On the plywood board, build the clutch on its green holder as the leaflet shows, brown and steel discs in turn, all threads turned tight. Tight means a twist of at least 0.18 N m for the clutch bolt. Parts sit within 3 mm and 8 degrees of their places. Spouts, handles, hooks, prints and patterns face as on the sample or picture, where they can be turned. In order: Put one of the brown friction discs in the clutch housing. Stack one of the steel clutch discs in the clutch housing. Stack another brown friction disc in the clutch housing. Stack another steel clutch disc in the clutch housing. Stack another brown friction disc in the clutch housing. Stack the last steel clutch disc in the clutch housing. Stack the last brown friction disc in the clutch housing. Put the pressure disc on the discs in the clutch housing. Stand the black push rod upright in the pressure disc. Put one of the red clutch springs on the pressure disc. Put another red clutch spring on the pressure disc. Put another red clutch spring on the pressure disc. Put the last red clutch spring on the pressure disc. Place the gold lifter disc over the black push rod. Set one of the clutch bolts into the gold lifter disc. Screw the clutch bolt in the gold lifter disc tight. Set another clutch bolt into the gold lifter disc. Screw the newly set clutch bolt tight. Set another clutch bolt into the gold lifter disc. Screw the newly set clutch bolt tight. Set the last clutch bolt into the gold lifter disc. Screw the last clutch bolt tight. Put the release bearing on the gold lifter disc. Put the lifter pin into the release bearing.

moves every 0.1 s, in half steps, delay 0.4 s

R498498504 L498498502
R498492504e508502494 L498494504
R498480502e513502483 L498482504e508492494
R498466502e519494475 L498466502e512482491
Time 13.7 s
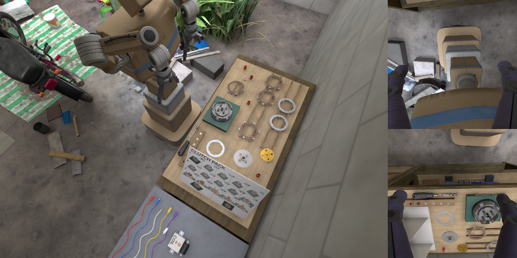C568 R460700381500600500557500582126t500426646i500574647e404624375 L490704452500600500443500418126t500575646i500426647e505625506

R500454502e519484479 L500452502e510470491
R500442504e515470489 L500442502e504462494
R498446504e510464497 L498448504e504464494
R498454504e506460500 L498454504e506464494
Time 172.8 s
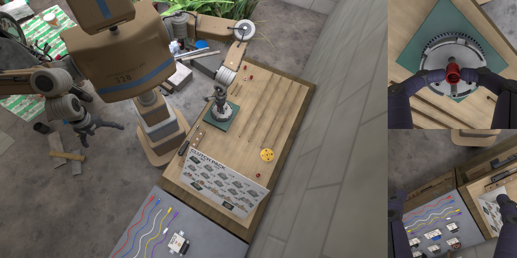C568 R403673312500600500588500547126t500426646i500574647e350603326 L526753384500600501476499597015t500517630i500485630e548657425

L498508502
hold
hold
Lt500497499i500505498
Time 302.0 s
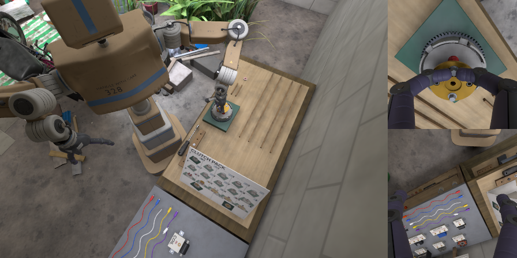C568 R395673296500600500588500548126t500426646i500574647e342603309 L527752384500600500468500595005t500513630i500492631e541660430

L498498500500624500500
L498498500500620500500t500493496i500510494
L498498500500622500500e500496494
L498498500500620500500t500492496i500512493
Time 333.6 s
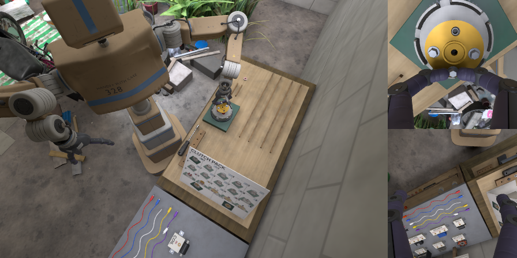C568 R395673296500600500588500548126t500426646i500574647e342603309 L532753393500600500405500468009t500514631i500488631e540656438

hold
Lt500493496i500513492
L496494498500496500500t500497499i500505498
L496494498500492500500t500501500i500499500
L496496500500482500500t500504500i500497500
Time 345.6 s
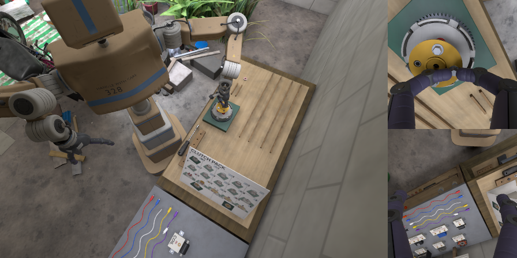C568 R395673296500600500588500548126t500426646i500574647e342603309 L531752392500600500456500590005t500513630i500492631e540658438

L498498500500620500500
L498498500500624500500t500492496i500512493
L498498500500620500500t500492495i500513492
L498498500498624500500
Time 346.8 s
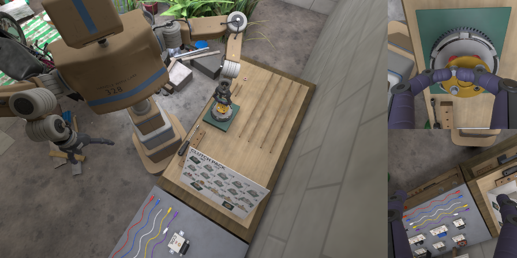C568 R395673296500600500588500548126t500426646i500574647e342603309 L531753393500600500586500449004t500513630i500492631e540657438

L496498496498622500500
L496498496498622500500
L496498496498620500500e504496492
L496498496500622500500
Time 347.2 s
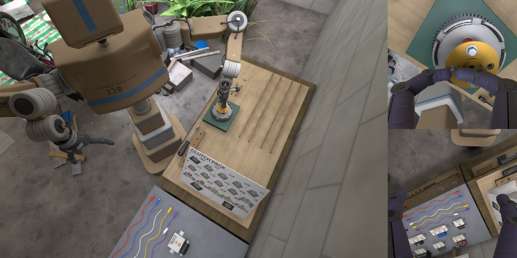C568 R395673296500600500588500548126t500426646i500574647e342603309 L532753393499600500506500400004t500512630i500491631e540656438

L496498496500622500500
L494498498500616500500
L494498498500574500500
L494498498500530500500
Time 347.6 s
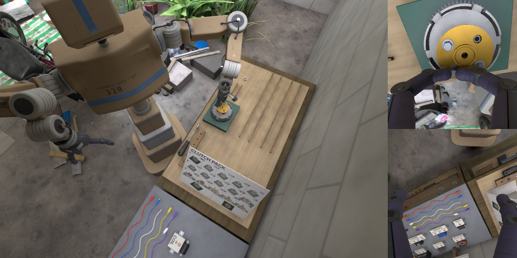C568 R395673296500600500588500548126t500426646i500574647e342603309 L532753393500600500435500424004t500512630i500491631e540656438

hold
hold
L496498500498496502500t500493495i500512493
L496498500498492502500t500498499i500504498
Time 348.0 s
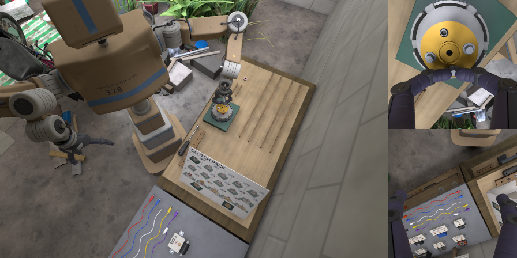C568 R395673296500600500588500548126t500426646i500574647e342603309 L532753392500600501400500499004t500512630i500491631e540656437

L494498500500482500500t500501500i500499500
L494498500500466500500t500503500i500497500
Re504502500 L496498500500432500500t500506500i500495500e502496492
L496498502500402500500t500504500i500492499
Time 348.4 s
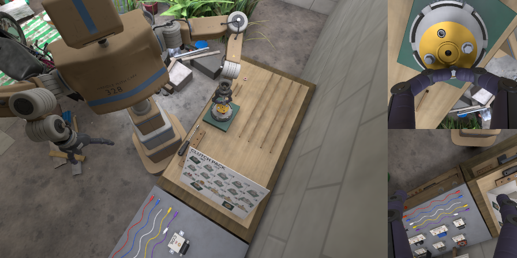C568 R395673296500600500588500548126t500426646i500574647e342603309 L532753392500600500400500501004t500512630i500492631e540656437

L496496502500388500500
L496496502500382500500i500497500
L496496502502382500500
L496498502502380500500i500501500
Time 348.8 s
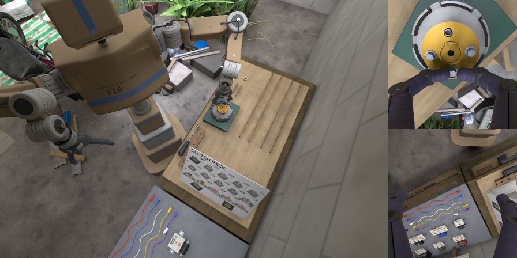C568 R395673296500600500588500548126t500426646i500574647e342603309 L532753392500600500403500474010t500515630i500489631e540656437

L496498502500380500500e502498496
L496496500500384498500
L496496500500380498500
L496498500500382500500
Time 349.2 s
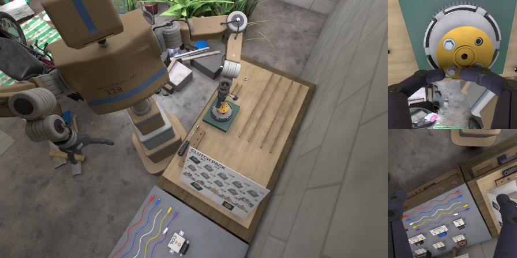C568 R395673296500600500588500548126t500426646i500574647e342603309 L531753392499600500453500412017t500517630i500483631e540656438

L498496500500380500500
L498496500500382500500
L496496500500380500500e502500496
L496498500500382500500
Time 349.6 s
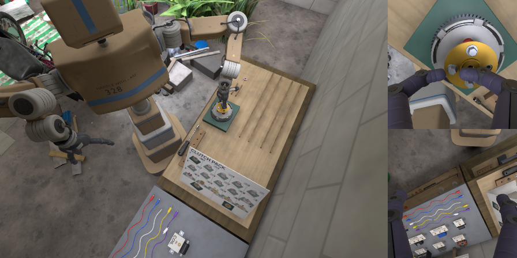C568 R395673296500600500588500548126t500426646i500574647e342603309 L531753392500600500535500406017t500517630i500484631e540657438

L496496500500382500500
L498496500500380500500
L498498500500382500500
L498498500500382500500e503496490
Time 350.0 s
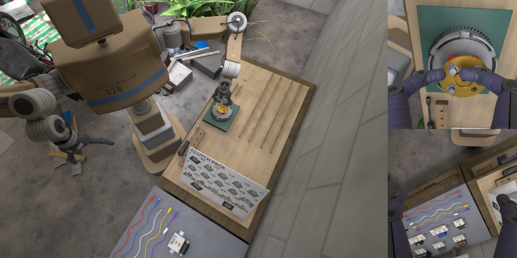C568 R395673296500600500588500548126t500426646i500574647e342603309 L531753392500600500594500465017t500517630i500484631e540657439

L498496500500380500500
L498496500500382500500
L498498500500384500500
L498496500500380500500
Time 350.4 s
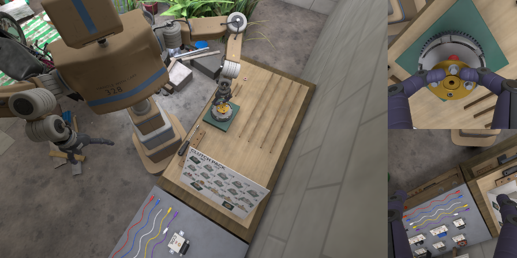C568 R395673296500600500588500548126t500426646i500574647e342603309 L531753392500600499593500538017t500517630i500484631e540658439

L498496500500382500500
L498498502500390500500
L498498502500430500500
L498496502
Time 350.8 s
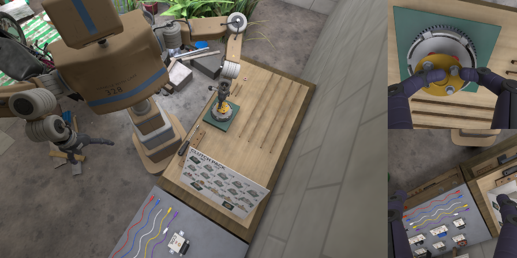C568 R395673296500600500588500548126t500426646i500574647e342603309 L531753392500600500522500597017t500517630i500484631e540658438

hold
hold
L498496500500500500500t500495500i500505500
hold
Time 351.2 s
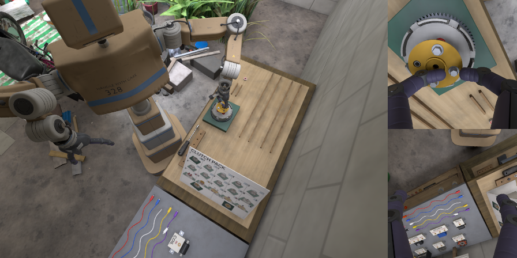C568 R395673296500600500588500548126t500426646i500574647e342603309 L531753392500600500455500589017t500517630i500484631e540659438

Li500505500
L496498500t500497500i500505500
Lt500502500i500505500
Li500505500
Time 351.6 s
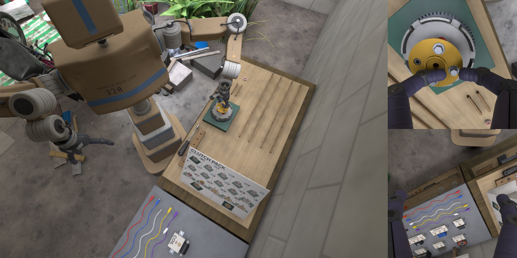C568 R395673296500600500588500548126t500426646i500574647e342603309 L532753392500600500451500587012t500515630i500486631e540659438

Li500505500
Lt500496498i500505497
L496496502500508500500
L496498504500548500500t500494498e502494494
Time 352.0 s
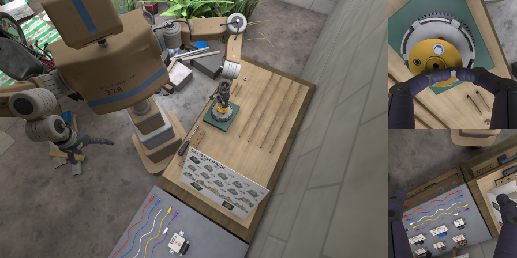C568 R395673296500600500588500548126t500426646i500574647e342603309 L531753392500600500451500587005t500513630i500491631e540659438

L496498502500592500500i500506496
L496498502500616498500i500508496
L498498500500622500500t500495498i500509495
L498498500500620500500
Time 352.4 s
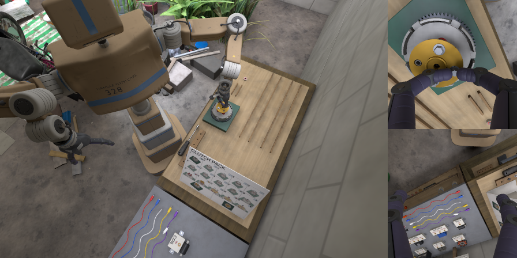C568 R395673296500600500588500548126t500426646i500574647e342603309 L531753392500600500456500590005t500513630i500492631e540659438

L498498500500620500500t500494497i500510494e502494496
L498498500498620500500
L498498500500620500500t500492496i500512493
L498498500500620500500
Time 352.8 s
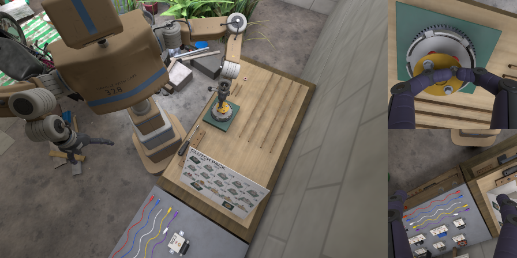C568 R395673296500600500588500548126t500426646i500574647e342603309 L531753392500600500525500597004t500513630i500492631e540658438

L500498498500622500500t500491495i500513491
L498498498498622500500e502494496
L498498498498620500500i500515490
L498498496498622500500
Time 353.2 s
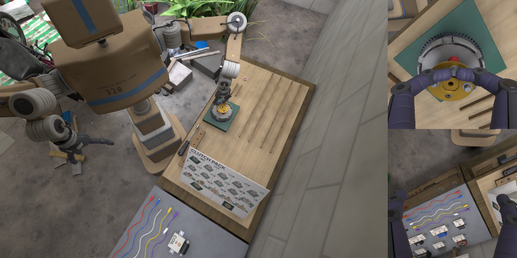C568 R395673296500600500588500548126t500426646i500574647e342603309 L531753393500600500594500534004t500513630i500492631e540658438

L498498496500622500500t500490494i500516489
L498498496500622500500
L496498496498620500500
L496498496498622500500e504494494
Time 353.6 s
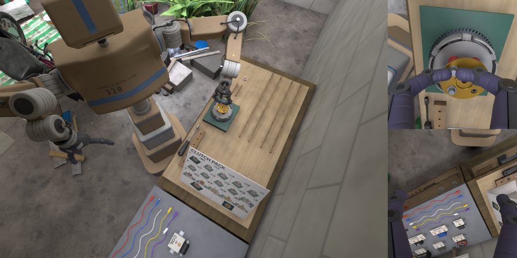C568 R395673296500600500588500548126t500426646i500574647e342603309 L531753393500600500591500459004t500512630i500492631e540657438

L496496496498622500500
L496496496500622500500
L496498496500622500500
L496498498498620500500
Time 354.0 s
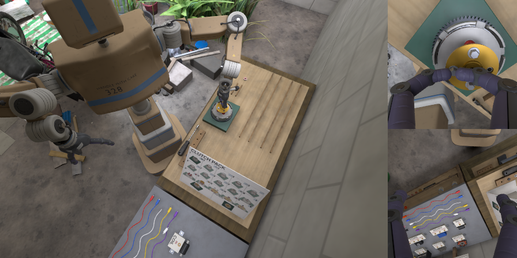C568 R395673296500600500588500548126t500426646i500574647e342603309 L532753393499600500527501404004t500512630i500491631e540657438

L496496498498622500500e502496496
L494496498500622500500
L494498498500614500500
L496496498500572500500
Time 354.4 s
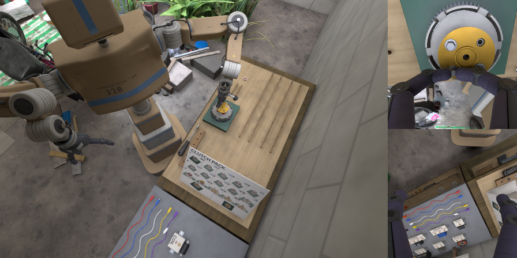C568 R395673296500600500588500548126t500426646i500574647e342603309 L532753393500600501435500424004t500512630i500491631e540656437

L496496500500530500500
hold
hold
L496496500500498500500t500493495i500513492
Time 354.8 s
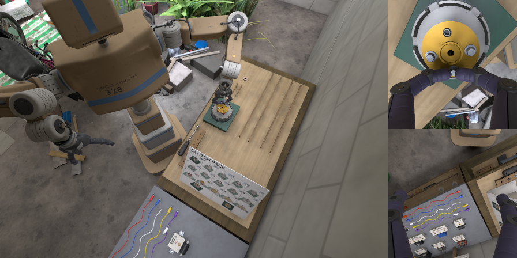C568 R395673296500600500588500548126t500426646i500574647e342603309 L532753392500600500400500495004t500512630i500491631e540656437

L496496500500494500500t500498499i500505498
L496496500500484500500t500501500i500499500
L496498500500466500500t500504500i500497500
Re504502500 L496498502500434500500t500506500i500495500e500496496
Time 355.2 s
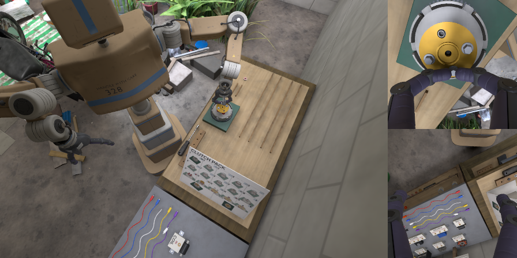C568 R395673296500600500588500548126t500426646i500574647e342603309 L532753392500600500400500501004t500512630i500491631e540656437

L496498502500402500500t500504500i500492499
L496496502500384500500
L496496502500382500500i500497500
L496496502500384500500
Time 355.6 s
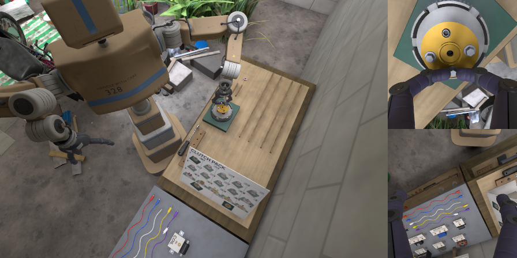C568 R395673296500600500588500548126t500426646i500574647e342603309 L532753392500600500401500483008t500514630i500490631e540656437

L496498502500382498500i500501500
L496498502500382498500e502498496
L496496500500380500500
L496496500500382500500
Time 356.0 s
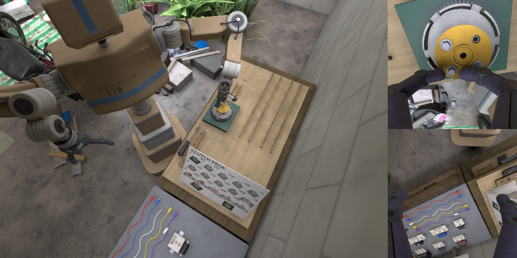C568 R395673296500600500588500548126t500426646i500574647e342603309 L531753392499600500445500417017t500517630i500483631e540656438

L496498500500382500500
L498496500500382500500
L496496500500382500500
L496496500500382500500e502498492
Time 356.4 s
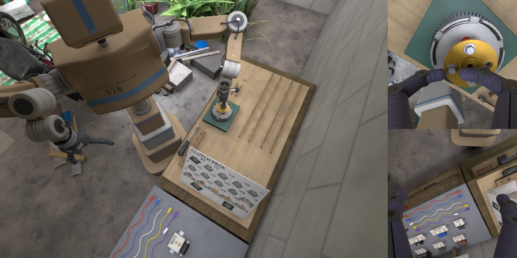C568 R395673296500600500588500548126t500426646i500574647e342603309 L531753392500600500515500401017t500517630i500484631e540656438

L496498500500380500500
L498498500500382500500
L498498500500382500500
L498496500500380500500
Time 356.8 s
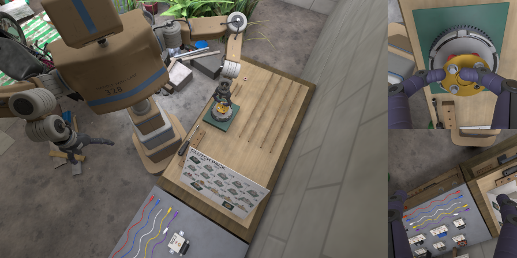C568 R395673296500600500588500548126t500426646i500574647e342603309 L531753392500600500590500456017t500517630i500484631e540657439

L498496500500382500500
Re504500502 L498496500500380500500e502498492
L498496500500382500500
L498496500500384500500
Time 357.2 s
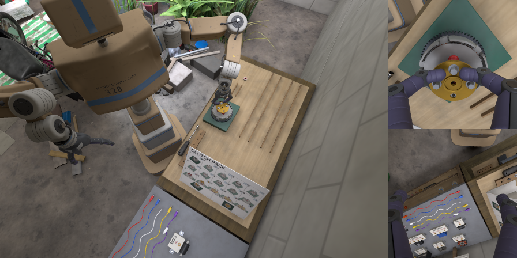C568 R395673296500600500588500548126t500426646i500574647e342603309 L531753392500600500593500537017t500517630i500484631e540658438

L498498500500380500500
L498498500500380500500
L498496500500392500500
L498496502500428500500
